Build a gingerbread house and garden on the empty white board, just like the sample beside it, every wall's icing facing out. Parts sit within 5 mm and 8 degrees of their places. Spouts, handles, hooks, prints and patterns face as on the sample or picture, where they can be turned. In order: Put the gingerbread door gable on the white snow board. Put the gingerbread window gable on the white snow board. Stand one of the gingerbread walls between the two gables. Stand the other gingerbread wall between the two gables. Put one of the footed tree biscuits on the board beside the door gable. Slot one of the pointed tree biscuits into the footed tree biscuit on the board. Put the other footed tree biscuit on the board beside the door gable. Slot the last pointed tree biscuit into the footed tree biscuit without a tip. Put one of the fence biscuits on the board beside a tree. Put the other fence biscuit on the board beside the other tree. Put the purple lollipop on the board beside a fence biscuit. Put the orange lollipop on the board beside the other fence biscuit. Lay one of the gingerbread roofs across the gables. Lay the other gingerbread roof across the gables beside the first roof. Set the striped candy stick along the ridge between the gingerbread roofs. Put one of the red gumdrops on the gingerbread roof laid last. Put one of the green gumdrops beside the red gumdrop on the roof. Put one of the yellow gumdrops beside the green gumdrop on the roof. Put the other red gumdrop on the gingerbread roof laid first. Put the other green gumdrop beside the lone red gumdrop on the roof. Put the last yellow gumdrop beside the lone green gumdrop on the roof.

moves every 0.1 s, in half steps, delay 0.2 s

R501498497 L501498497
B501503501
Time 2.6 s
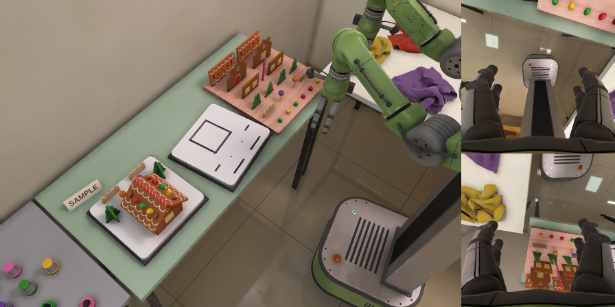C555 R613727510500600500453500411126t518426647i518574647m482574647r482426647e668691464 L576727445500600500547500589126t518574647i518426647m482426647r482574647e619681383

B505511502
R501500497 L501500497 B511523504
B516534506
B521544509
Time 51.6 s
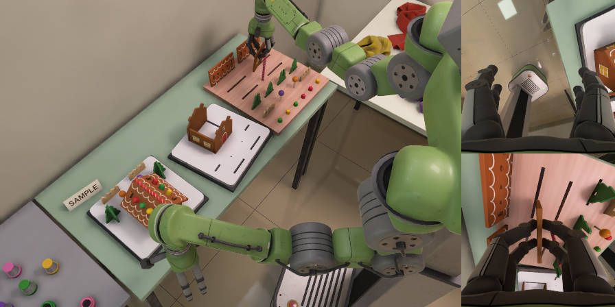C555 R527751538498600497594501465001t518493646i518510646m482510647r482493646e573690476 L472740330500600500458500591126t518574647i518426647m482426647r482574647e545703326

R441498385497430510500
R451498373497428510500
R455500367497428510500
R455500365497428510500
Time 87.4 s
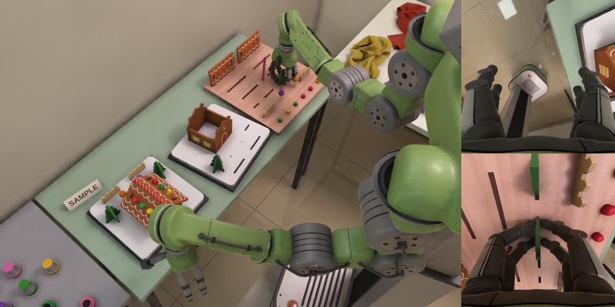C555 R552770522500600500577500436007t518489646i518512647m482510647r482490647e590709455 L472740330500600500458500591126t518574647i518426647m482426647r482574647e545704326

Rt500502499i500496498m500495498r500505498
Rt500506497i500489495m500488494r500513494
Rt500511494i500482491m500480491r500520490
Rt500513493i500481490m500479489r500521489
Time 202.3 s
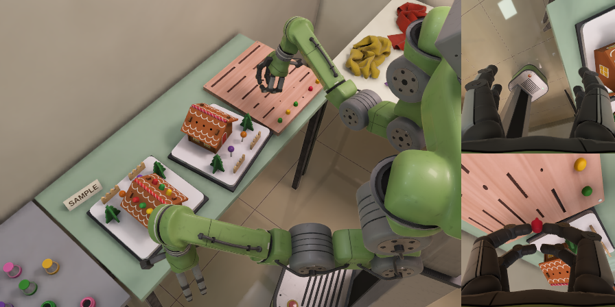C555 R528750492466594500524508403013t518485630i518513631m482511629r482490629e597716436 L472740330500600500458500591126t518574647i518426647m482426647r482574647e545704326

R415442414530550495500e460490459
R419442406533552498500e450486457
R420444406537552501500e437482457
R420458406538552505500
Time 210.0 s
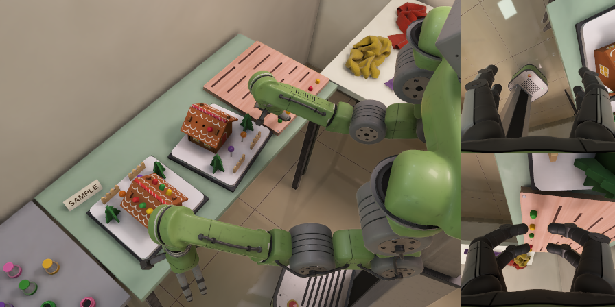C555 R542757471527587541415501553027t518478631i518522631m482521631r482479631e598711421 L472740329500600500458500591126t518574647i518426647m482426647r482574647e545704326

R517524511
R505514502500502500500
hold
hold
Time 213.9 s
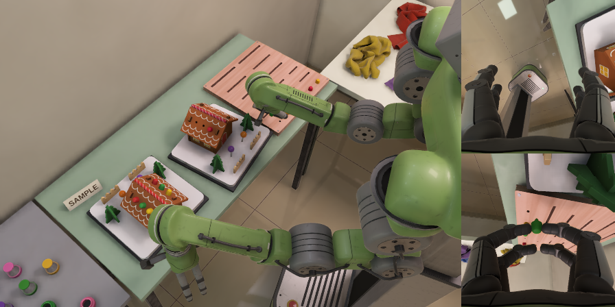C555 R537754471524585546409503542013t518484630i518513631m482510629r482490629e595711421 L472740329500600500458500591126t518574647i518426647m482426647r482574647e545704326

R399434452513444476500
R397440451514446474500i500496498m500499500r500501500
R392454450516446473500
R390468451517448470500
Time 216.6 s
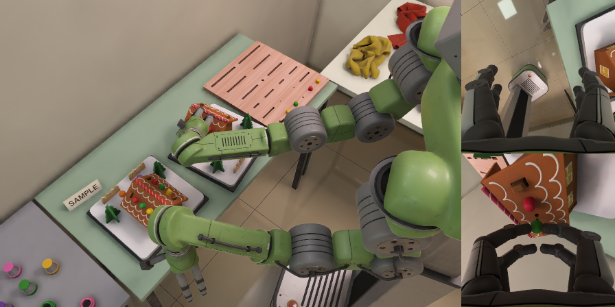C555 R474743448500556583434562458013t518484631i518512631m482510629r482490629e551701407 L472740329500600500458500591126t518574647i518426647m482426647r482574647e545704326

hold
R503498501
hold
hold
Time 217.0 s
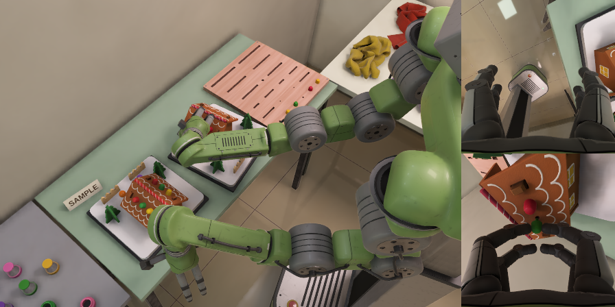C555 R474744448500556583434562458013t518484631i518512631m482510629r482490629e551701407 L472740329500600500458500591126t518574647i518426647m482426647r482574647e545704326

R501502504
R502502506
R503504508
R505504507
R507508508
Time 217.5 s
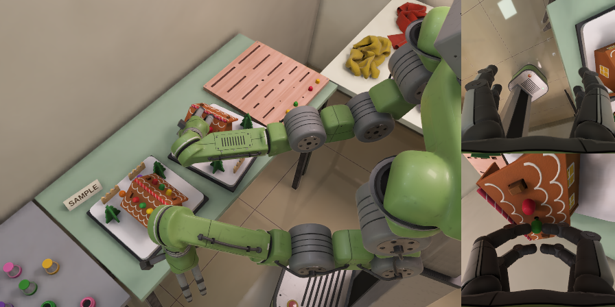C555 R474744449500556583434562458013t518484631i518512631m482510629r482490629e551701407 L472740329500600500458500591126t518574647i518426647m482426647r482574647e545704326

R507508508
R507506506
hold
hold
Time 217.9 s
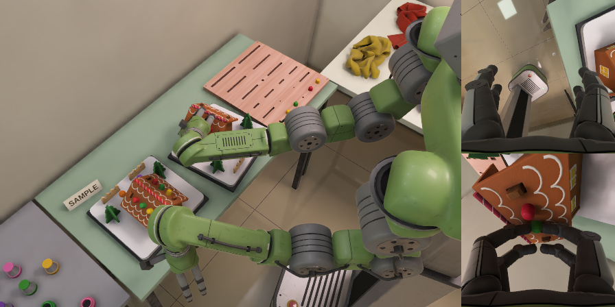C555 R475746450500556583434562458013t518484631i518512631m482510629r482490629e551702408 L472740329500600500458500591126t518574647i518426647m482426647r482574647e545704326

hold
Rt500501499i500498499
Rt500501500i500499500
Rt500499500i500501500m500501500r500499500
Rt500498500i500502500m500502500r500498500
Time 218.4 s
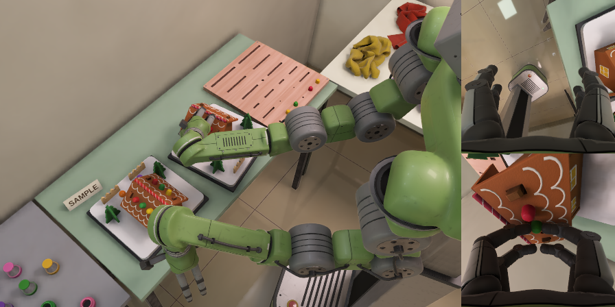C555 R475746450500556583434562458013t518484631i518512631m482510629r482490629e551703408 L472740329500600500458500591126t518574647i518426647m482426647r482574647e545704326

Rt500497500i500503500m500503500r500497500
Rt500497500i500503500m500504500r500496500
Rt500495500i500507500m500509501r500491501
Rt500497500r500491501
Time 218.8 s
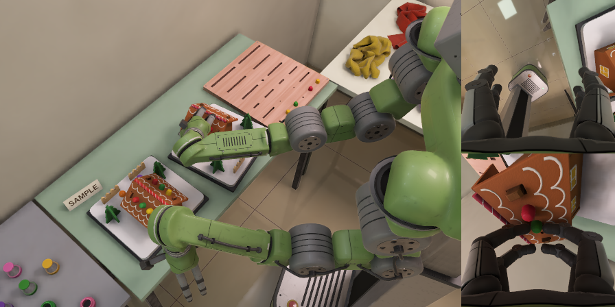C555 R475746450500556583434562458017t518482631i518514631m482512629r482489630e551703408 L472740329500600500458500591126t518574647i518426647m482426647r482574647e545704326

hold
Ri500503500
Ri500502500m500502500
Ri500502500
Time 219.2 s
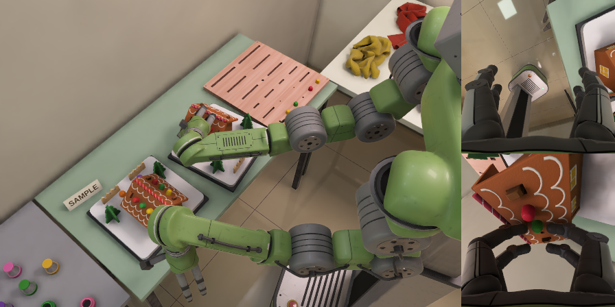C555 R475746450500556583434562458027t518478631i518521631m482520630r482479631e551703408 L472740329500600500458500591126t518574647i518426647m482426647r482574647e545704326

R502496499i500501500
R500490496499500498500
R499480492497496497500
R498468488491492493500
R502456489483486487500
R507444491474478482500
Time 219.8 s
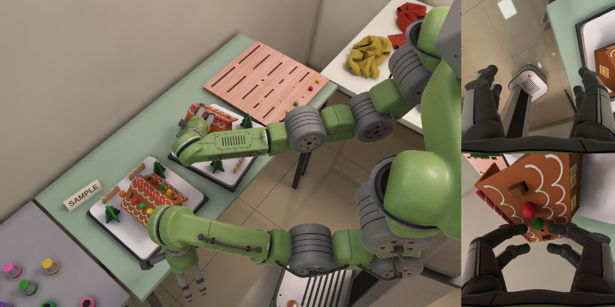C555 R474744449500556583435563457028t518478631i518522631m482522630r482479631e551702408 L472740329500600500458500591126t518574647i518426647m482426647r482574647e545704326

R516442498466468476500
R525444506461460474500
R540460517457454475500
R556482531458452477500
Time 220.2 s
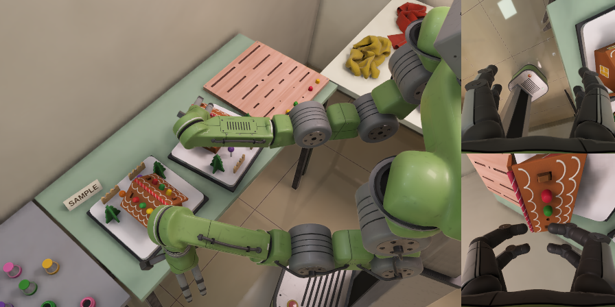C555 R475735447496570571451561438028t518478631i518522631m482522630r482479631e555698410 L472740329500600501458500591126t518574647i518426647m482426647r482574647e545704326

R576508544459450481500
R593530555460446485500
R606546563460444489500
R612554565461444493500
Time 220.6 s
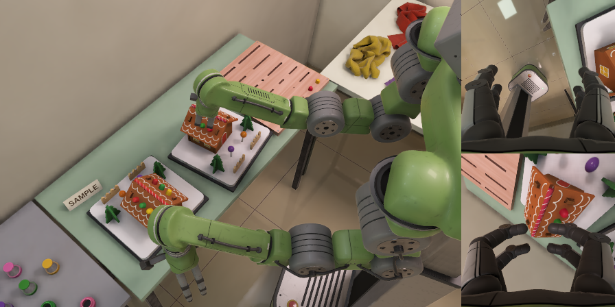C555 R483730450489587549481546413028t518478631i518522631m482522630r482479631e566699419 L472740329500600501458500591126t518574647i518426647m482426647r482574647e545704326

R610556566463444499500
R610556566465442502500
R610556566467442508500
R610556566468442512500
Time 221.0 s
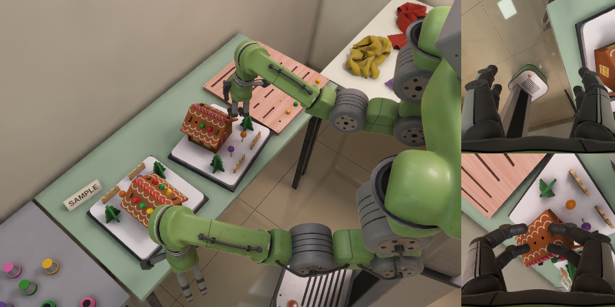C555 R506741463480597513525518405028t518478631i518522631m482522630r482479631e586706427 L472740329500600501458500591126t518574647i518426647m482426647r482574647e545704326

R609556558469444516500
R610554549473450519500
R606550533478460516500
R595546516488474513500
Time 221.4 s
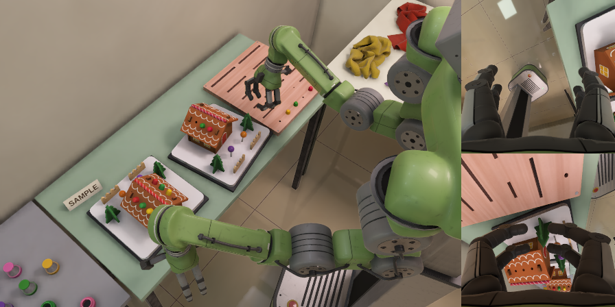C555 R528753475473594481561501421028t518478631i518522631m482522630r482479631e596710432 L472740329500600501458500591126t518574647i518426647m482426647r482574647e545704326

R575540502494484507500
R555534493
R531524491500498500500
R513516495
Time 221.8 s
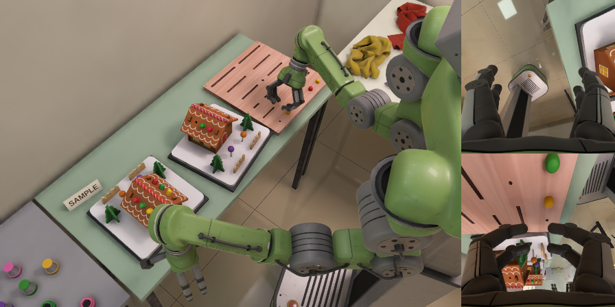C555 R547762480470588465576500435028t518478631i518522631m482522630r482479631e602713434 L472740330500600500458500591126t518574647i518426647m482426647r482574647e545704326

R504510499
hold
Re496534506
hold
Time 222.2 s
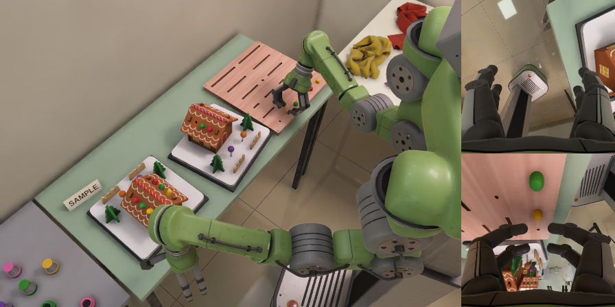C555 R551766479470588464577500436028t518478631i518522631m482522630r482479631e604715432 L472740329500600500458500591126t518574647i518426647m482426647r482574647e545704326

hold
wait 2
R499498498
R499498496
hold
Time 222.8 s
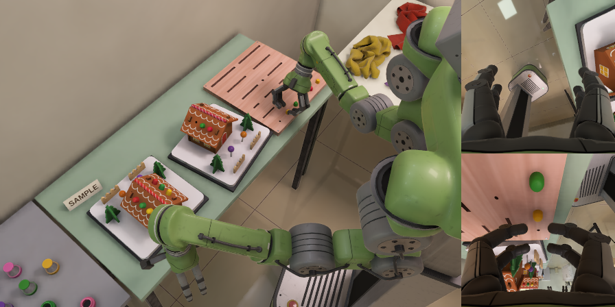C555 R551766479470588464577500436028t518478631i518522631m482522630r482479631e604715432 L472740330500600500458500591126t518574647i518426647m482426647r482574647e545704326

hold
hold
R502514499t500506499i500495500m500495500r500505500
R504528499i500490500m500490500
R504532499i500493500r500505500
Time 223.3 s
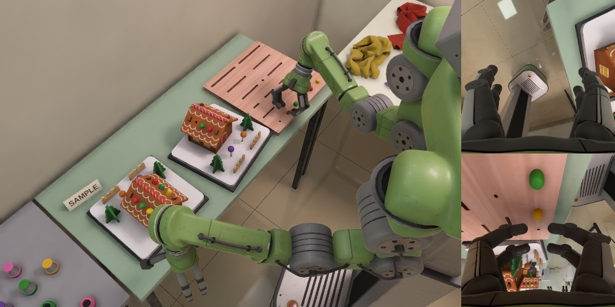C555 R551766478470588464577500436028t518478631i518522631m482522630r482479631e604715432 L472740329500600500458500591126t518574647i518426647m482426647r482574647e545704326

R502522499t500503500i500495500m500495500r500505500
R502510499i500497500m500497500r500505500
Rt500502500i500497500
Rt500499499i500498499m500498499r500501499
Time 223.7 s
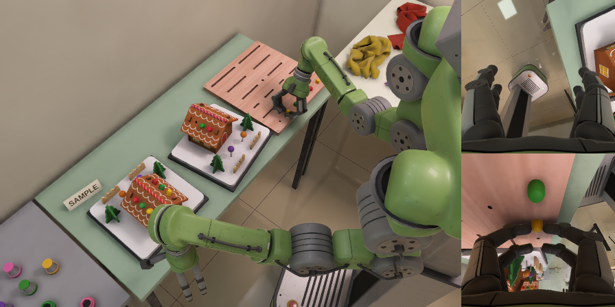C555 R551772478470588464577500436015t518484630i518514630m482513630r482485631e604718432 L472740330500600500458500591126t518574647i518426647m482426647r482574647e545704326

Rt500500499i500496498m500497498r500502498
Rm500497498
Rt500502499i500496499m500497499r500502499
Rm500498500r500502500
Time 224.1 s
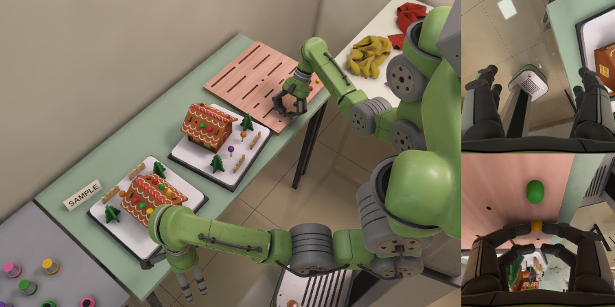C555 R551772478470588464577500436013t518484630i518513630m482511629r482488629e604718431 L472740329500600500458500591126t518574647i518426647m482426647r482574647e545704326

hold
hold
R502498499
R502494499
R500486500
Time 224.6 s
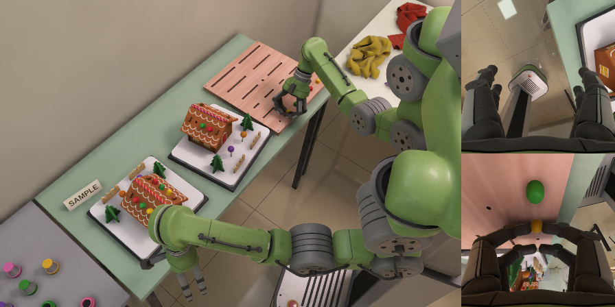C555 R551772478470588464577500436013t518484630i518512630m482508629r482490629e604718431 L472740329500600500458500591126t518574647i518426647m482426647r482574647e545704326

R500480500
R502476499
R501472502
R492472507
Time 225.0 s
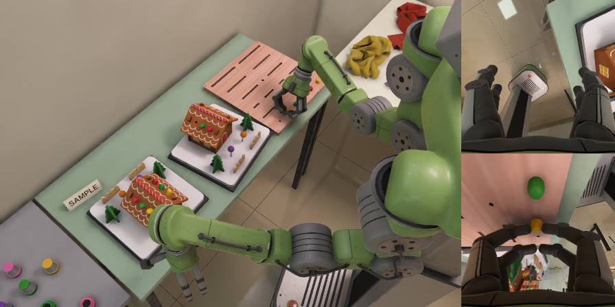C555 R551770478470588464577500436013t518484630i518512630m482508629r482490629e604717431 L472740330500600500458500591126t518574647i518426647m482426647r482574647e545704326

R480472514500502500500
R457468516505508496500
R434462512511514494500
R412456494519524489500
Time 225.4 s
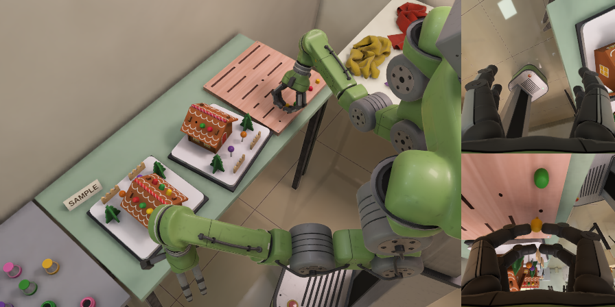C555 R549765480470589464577500436013t518484630i518512630m482508629r482490629e603714433 L472740329500600500458500591126t518574647i518426647m482426647r482574647e545704326

R399450475527534488500
R393446458532540488500
R390442449535544491500
R390442445536546493500
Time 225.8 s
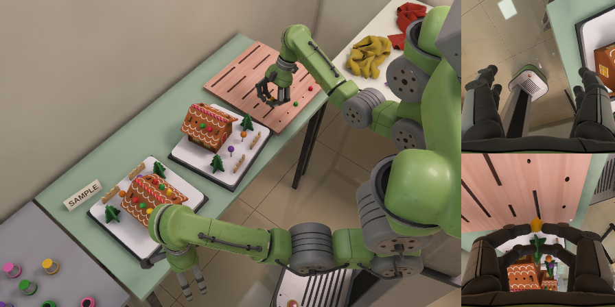C555 R532756480473594480566503425013t518484630i518512630m482508629r482490629e597712433 L472740330500600500458500591126t518574647i518426647m482426647r482574647e545704326

R391442446535546498500
R389444447537546501500
R389446447537546503500
R391450446537544508500
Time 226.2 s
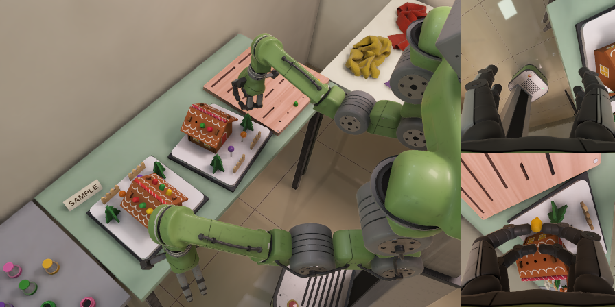C555 R510745470477597513540521411013t518484630i518512630m482508629r482490629e588710428 L472740329500600500458500591126t518574647i518426647m482426647r482574647e545704326

R393456446536540510500
R396478443532534512500
R404500442528528511500t500503500i500495498m500498500r500501500
R421528448521520509500r500502500
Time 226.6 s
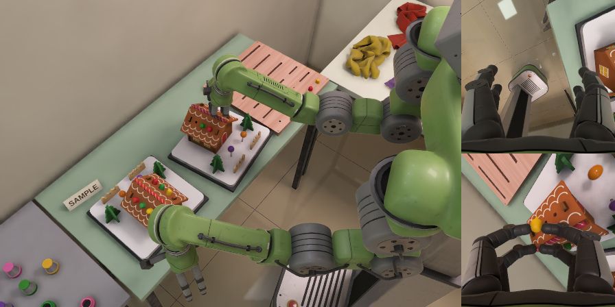C555 R487735460482588543510545411013t518484630i518512630m482508629r482490629e570704422 L472740329500600500458500591126t518574647i518426647m482426647r482574647e545704326

R438542459514514508500t500504500
R461546474508508504500t500504499
R481536490
R496524501501500502500
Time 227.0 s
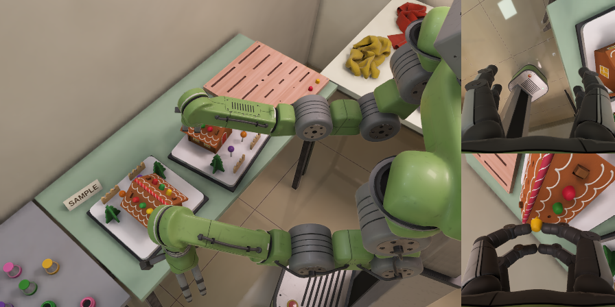C555 R469738450486579559494559419012t518484631i518512631m482507629r482491629e555699414 L472740329500600500458500591126t518574647i518426647m482426647r482574647e545704326

R504514505t500502499
Ri500496498m500501500r500499500
hold
Rt500502499m500501501
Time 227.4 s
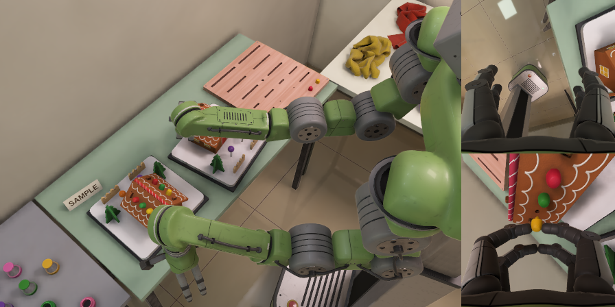C555 R466743448486578561492560421012t518485631i518512631m482507629r482491629e552699413 L472740329500600500458500591126t518574647i518426647m482426647r482574647e545704326

hold
hold
Rm500499500
R506498504
hold
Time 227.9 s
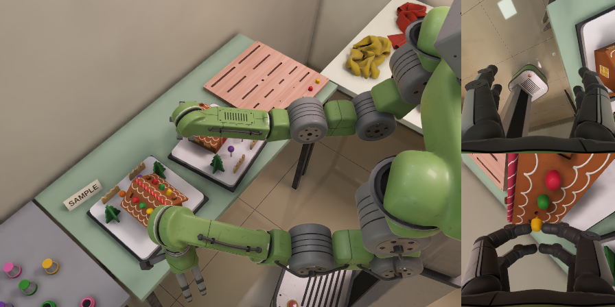C555 R466744448486578561492560420012t518484631i518512631m482508630r482491629e553700413 L472740329500600500458500591126t518574647i518426647m482426647r482574647e545704326

hold
hold
R500500500504500499500m500501500
R498500501508498499500
R501504504r500499500
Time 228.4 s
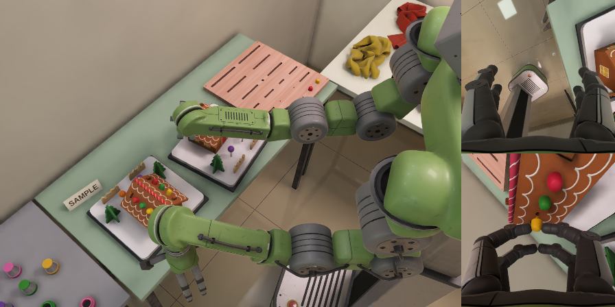C555 R467744449486578561492560420012t518484631i518512631m482507629r482491629e553700414 L472740329500600500458500591126t518574647i518426647m482426647r482574647e545704326

R505510509
R507510508
R505506507500500500500t500503498m500499499r500501500
hold
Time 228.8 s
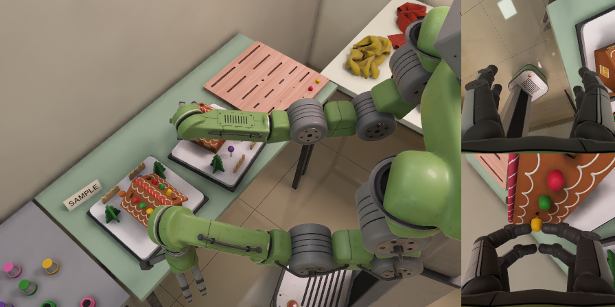C555 R466745449485576563493563423012t518484631i518512631m482508630r482490629e553701413 L472740329500600500458500591126t518574647i518426647m482426647r482574647e545704326

hold
Ri500495498
hold
hold
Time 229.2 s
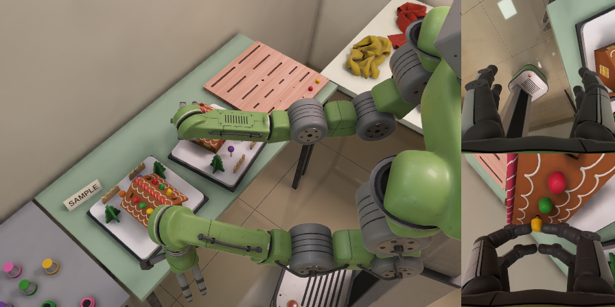C555 R466746450486576563493563423012t518485631i518512631m482507629r482491629e553701413 L472740329500600500458500591126t518574647i518426647m482426647r482574647e545704326

R503500501
R503504501
R503506503
R504506505
